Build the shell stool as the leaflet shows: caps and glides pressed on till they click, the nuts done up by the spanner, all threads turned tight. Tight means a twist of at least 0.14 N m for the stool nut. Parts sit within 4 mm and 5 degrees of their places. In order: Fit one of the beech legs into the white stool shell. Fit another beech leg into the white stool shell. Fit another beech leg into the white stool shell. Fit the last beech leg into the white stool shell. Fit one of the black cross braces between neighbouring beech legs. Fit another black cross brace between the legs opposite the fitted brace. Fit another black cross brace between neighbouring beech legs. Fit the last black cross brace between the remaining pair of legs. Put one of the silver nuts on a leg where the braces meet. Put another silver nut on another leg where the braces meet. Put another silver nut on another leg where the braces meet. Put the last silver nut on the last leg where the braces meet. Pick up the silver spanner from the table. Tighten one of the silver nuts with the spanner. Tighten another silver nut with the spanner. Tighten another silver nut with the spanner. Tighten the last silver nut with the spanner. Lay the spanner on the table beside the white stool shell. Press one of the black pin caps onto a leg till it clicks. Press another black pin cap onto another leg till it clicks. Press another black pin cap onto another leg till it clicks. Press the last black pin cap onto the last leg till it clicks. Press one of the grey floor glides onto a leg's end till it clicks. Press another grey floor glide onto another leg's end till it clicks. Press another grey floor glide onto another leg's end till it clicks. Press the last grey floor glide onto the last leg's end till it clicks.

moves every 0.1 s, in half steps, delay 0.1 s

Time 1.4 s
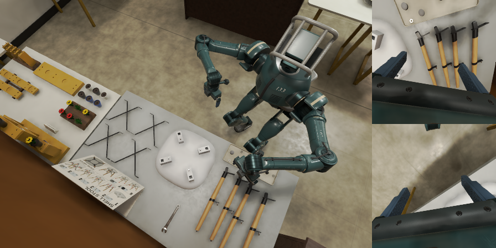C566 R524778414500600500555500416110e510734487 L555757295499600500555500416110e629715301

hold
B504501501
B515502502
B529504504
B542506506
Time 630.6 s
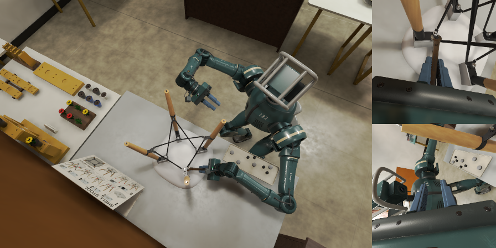C566 R526727372577539449443578474028e508737463 L503788307431571514509489599013e602768261

L500500523499476498500
L497502527501470497500
L493502525502470499500
L493502520502474499500
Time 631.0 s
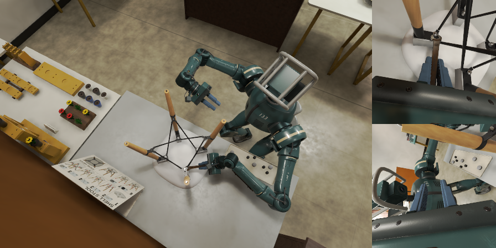C566 R526727372577539450443578474028e508737463 L502788311429571498487490599013e594768264

L493500511502482499500
L492500507500490500500
L493500495500504500500
L496498486500516500500
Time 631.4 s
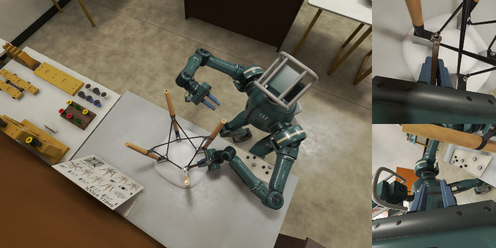C566 R526727372577539449443578474028e508737463 L500788313430571492478490597013e589768265

L499498475502532499500
L503498468500542500500
L501498465500548500500
L498498464498550501500
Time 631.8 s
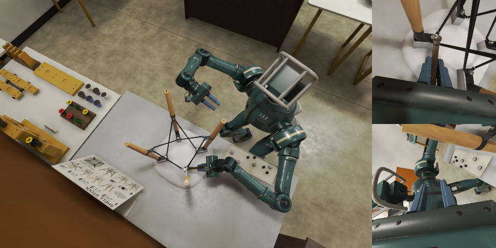C566 R526727372577539449443578474028e508737463 L500787306432572515509488599013e600768262

L493498465498552501500
L489498465497552502500
L486498467497550502500
L482500469497550502500
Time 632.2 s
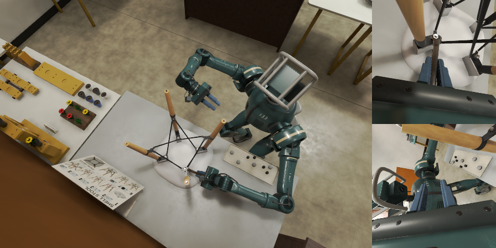C566 R526727372577539449443578474028e508737463 L498787299443572540548489587013e599769262

L481502472497548502500
L480502473498548501500
L491502480498532501500
L505502488
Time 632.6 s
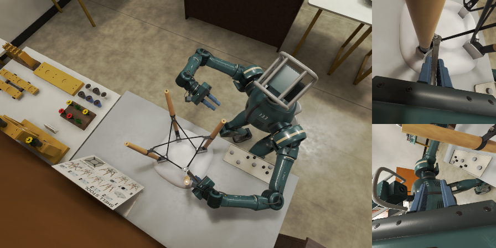C566 R526727372577539449443578474028e508737463 L494787293459572557574489566013e588770266

L522500501498482501500
L529498518500458500500e572492473
L531498533500442500500
L527498542500436500500
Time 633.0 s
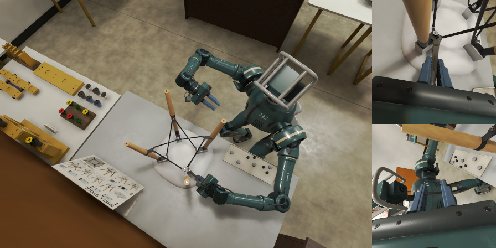C566 R526727372577539449443578474028e508738463 L500787296445572543553490584013e601768261

L518498547500436500500
L510500545500440500500
L504504535503454501500
L498502517503476501500
